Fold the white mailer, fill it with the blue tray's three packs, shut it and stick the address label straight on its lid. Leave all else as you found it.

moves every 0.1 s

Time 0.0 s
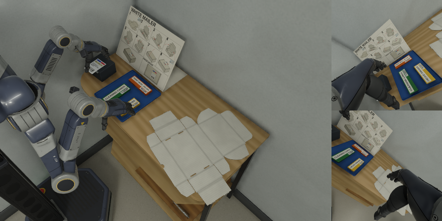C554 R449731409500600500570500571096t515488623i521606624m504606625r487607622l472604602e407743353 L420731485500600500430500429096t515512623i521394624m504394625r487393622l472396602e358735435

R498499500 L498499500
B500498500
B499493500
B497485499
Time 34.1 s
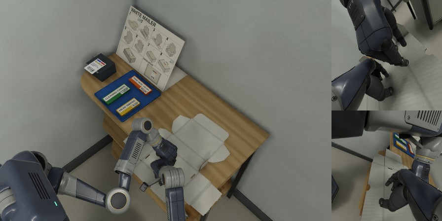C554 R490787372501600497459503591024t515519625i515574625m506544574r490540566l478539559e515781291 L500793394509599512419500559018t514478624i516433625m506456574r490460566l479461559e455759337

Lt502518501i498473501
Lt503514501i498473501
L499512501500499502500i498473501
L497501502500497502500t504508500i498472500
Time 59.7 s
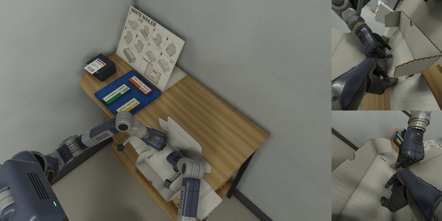C554 R509794386512599510441499581015t513525623i515566624m507543573r490540565l479539558e517777294 L492789410530590530418509556000t511458623i516447626m506455563r490457556l478459551e393785407

R500514497497501501500
R502503494497504501500
R502490488499506500500
R500478483502505497500
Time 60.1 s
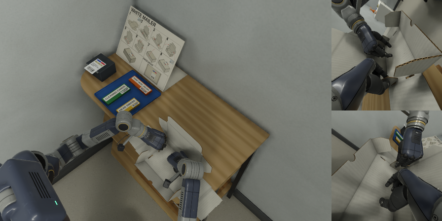C554 R510792383513599508445501584022t515521624i515572625m507543573r490540565l479539558e517777292 L492789410530591530418509556000t511458623i516447626m506455563r490457556l478459551e393785407

R497470478504503494500t500499500i500502500m500500502r500500501l500500501
R494467474505502493500
R493468471505501492500r500500501e507495482
R493471471506500491500e507495481
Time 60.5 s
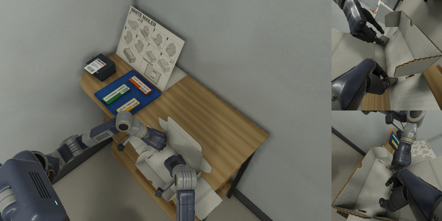C554 R508778373524596515448500586024t515520624i515574625m507543575r490540566l478539559e519776286 L492789410530591530418509556000t511458623i516447626m506455563r490457556l478459551e393785407

R496479471508500490500
R501488472509500489500
R504495472510500488500
R504497472511500488500
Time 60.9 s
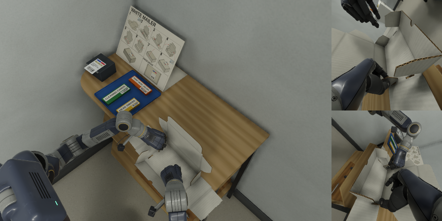C554 R508771360540587528448496585024t515520624i515574625m507543575r490540566l478539559e518780274 L492789410530591530418509556000t511458623i516447626m506455563r490457556l478459551e393785407

R503498479508500491500
R502500491504501496500
R501501499
hold
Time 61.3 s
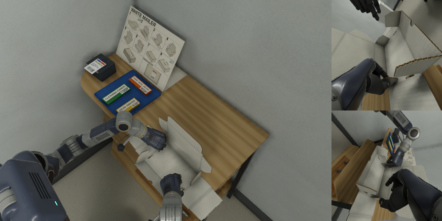C554 R509770355547581535448493585024t515520624i515574625m507543575r490540566l478539559e513786267 L492789410530591530418509556000t511458623i516447626m506455563r490457556l478459551e393785407

hold
hold
hold
R500501499
hold
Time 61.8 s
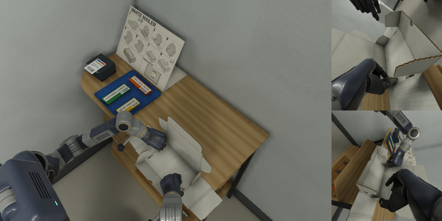C554 R509770355547581534448493585024t515520624i515574625m507543575r490540566l478539559e513785267 L492789410530591530418509556000t511458623i516447626m506455563r490457556l478459551e393785407

hold
hold
R500507500t500504500i500495500 L500516500
R500514500 L500517500
R501516500499500501500t500504500i500495500 L500518499
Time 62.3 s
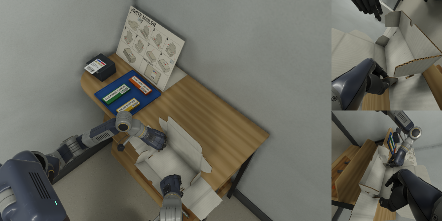C554 R509773355547581534448493585020t515522624i515571625m507543575r490540566l478539559e510788266 L492789410530590530418509556000t511458623i516447626m506455563r490457556l478459551e393785407

R501516500t500504500i500495500 L501519499
R500517500i500495500
R500515500500500501500t500503500
R501509501t500502500i500496499m500500499
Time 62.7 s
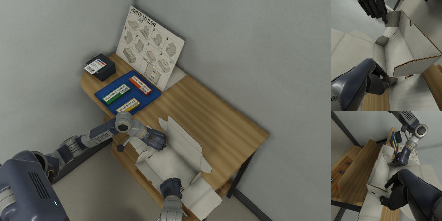C554 R509780354546582534448493585013t515526624i515566626m507543575r490540566l478539559e505793264 L492790410531590530418509556000t510458622i516447626m506455563r490457556l478459551e393786407

Rt501511498i502489497m500500497r500500498l501500499
Rt500502500i500497500m499500500r500500501l501500500
Rt500507498i501494498m500500499r500500499l500500499
Rt499499501i499502502m500500502r500500501l500500501
Rt500501501i500499501
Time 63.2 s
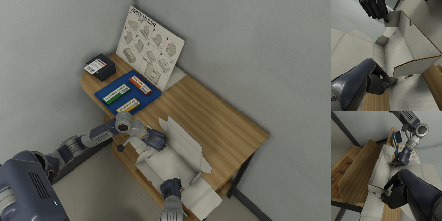C554 R509780355545582534448493585003t515533623i516558624m506543573r490540565l479539559e504793264 L492790410530590530418509556000t510458622i516447626m506455563r490457556l478459551e393786407

Rt500500501
Rt500504500i501496500
Rt500504500i501495500
Rt500504500
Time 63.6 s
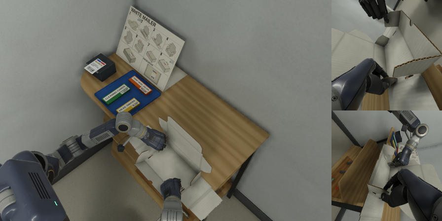C554 R509780355545582534448493585000t515535624i517556626m506543575r490540566l479539560e504793264 L492790410530590530418509556000t510458622i516447626m506455563r490457556l478459551e393786407

Rt500504500i500495500
Rt500504500i500496500
Rt500504500
Rt500503499i501496498m500500499
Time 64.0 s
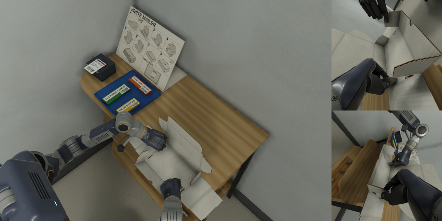C554 R509780355545582534448493585000t515538625i516553626m506543575r490540566l479539560e504793264 L492790410530590530418509556000t510458622i516447626m506455563r490457556l478459551e393786407

Rt500507497i501492496m500500497r500500498l500500498
Rt501511496i502489495r500500497l501500497
Rm500500497
Rm500500497r500500497l501501497
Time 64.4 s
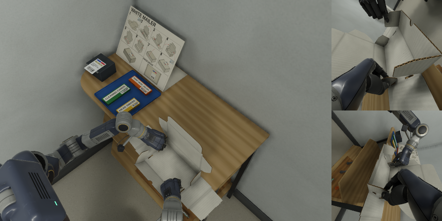C554 R509781355545582534448493585000t515539624i517552625m506543571r490540563l479539557e504793264 L492790410530590530418509556000t510458622i516447626m506455563r490457556l478459551e393786407

Rm500500497r500500497
Rm500500497l500500498
Rm500500497r500500497l500500498
hold
Rm500500497r500501497l500501498
R503501502498500503500
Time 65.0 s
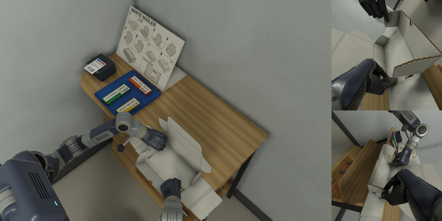C554 R509781355545583534448493585000t515539624i517552625m507543566r490541558l479540553e504793264 L492790410530590530418509556000t510458622i516447626m506455563r490457556l478459551e393786407

R505502503497499507500
R508503505495499511500m500501498r499501498l500501498
R510504507494499515500
R511506508493498516500
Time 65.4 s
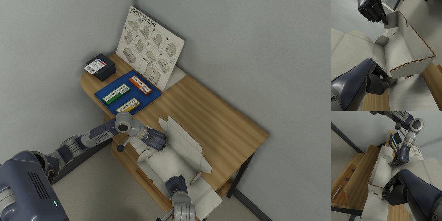C554 R512781357528592528449490585000t515539624i517552625m507544564r490542556l478541551e509789267 L492790410530590530418509556000t510458622i516447626m506455563r490457556l478459551e393786407

R511507508493498517500m500501499r500502499
R511508508493498517500
R511509508493498517500e510489509
R511510507493497517500
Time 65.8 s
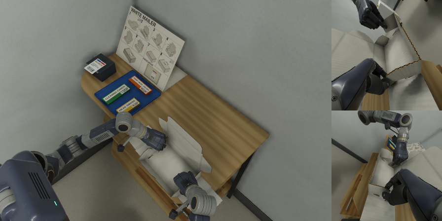C554 R515783359504598519449486585000t514540624i517552625m507545563r490543555l478541551e514784271 L492790410530590530418509556000t510458622i516447626m506455563r490457556l478459551e393786407

R510510507492497516500
R509511507492497516500t503509497
R509512507493497516500
R508513506495497516500
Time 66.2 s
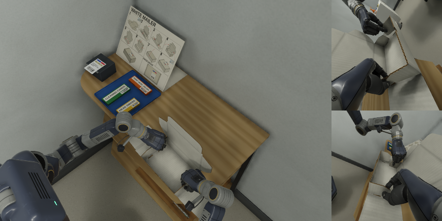C554 R518785362479597509449481584000t515540623i517553625m507545563r490543555l478541551e518780278 L492790410530590530418509556000t510458622i516447626m506455563r490457556l478459551e393786407

R506512505497498515500
R504511504500498513500
R502510504503498511500
R501510504505499510500
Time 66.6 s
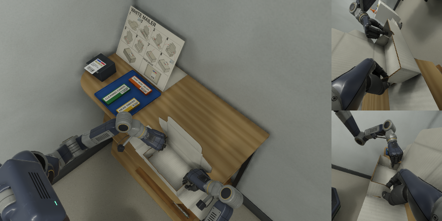C554 R519788364461591510451470582000t515540623i517553625m507545563r490543555l478541551e517780281 L492790410530590530418509556000t510458622i516447626m506455563r490457556l478459551e393786407

R500509504505500508500
R498509504504500506500
R496508505502499504500
R494509506
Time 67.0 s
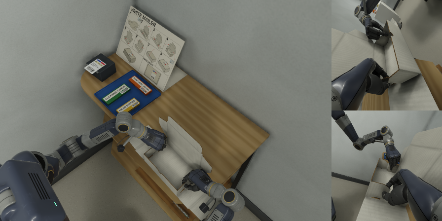C554 R519788365455588515454462580000t515540624i517553625m507545563r490543555l478541550e515782282 L492790410530590530418509556000t510458622i516448626m506455563r490457556l478459551e393786407

R492510506
hold
hold
hold
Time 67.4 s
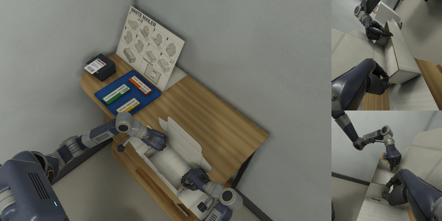C554 R518788366455588516453462580000t514539623i517554625m507545563r490543555l479541550e515783282 L492790410530590530418509556000t510458622i516447626m506455563r490457556l478459551e393786407

R497510503
Rt502512496i502484494r500499501 Lt507478490i505526487
Rt503522490i504475488m500499501l500500502 L500512500t502492498i501509497
Rt505529485i507468482 L500507500t500501500i500499500
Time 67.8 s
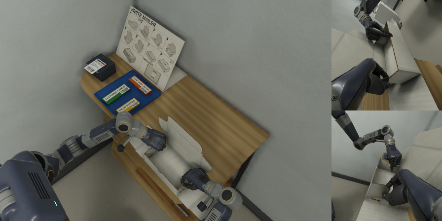C554 R517788367456588515453462580000t514540623i517553625m507545563r490543556l479541550e515783283 L492790410529591530418508556000t509458623i516446626m506455563r490457556l478459551e393785407

R498512501499500502500t506530485 L500502501t501502500i500498500
R497515501500501501500t505529485i506469482m500500499 L499495502t501503500i500497500
R496518501499501501500 L495488502497500501500t501504500i500497500
R495520501499501501500 L492482501495499500500t503513501i499487499m500502504r500502504l500501502
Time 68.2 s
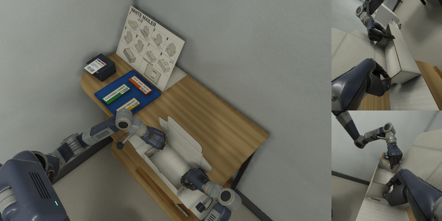C554 R517789367458589518453462579000t514541623i517552625m507545563r490543556l479541551e514784282 L491786410528592527418509556000t510463623i516442626m506455563r490457556l478459551e394784408

R496521501 L487476502492497499500t504521501i499477497m500503505r500501504l500502505
L482472501490496498500t504526501i499469496m500501505r500502507l500501504
L476480502488495497500t502528501i499473500m500500506
L470493505488493496500m500500506r500500503l501500502
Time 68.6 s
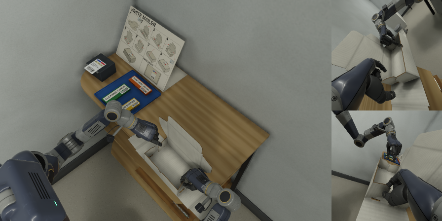C554 R517789367459589518453462579000t514541622i517553625m507545563r490543557l478541551e514784281 L481777410531594514415520548046t514493625i515408624m506457570r490459563l478460556e391783409

L464506507488491494500t501512500m500500505r500500502
L460513508488490492500r500500502e466532467
L458516508487490492500r500500502l500500502
L458517509487490493500m500500501r500500502
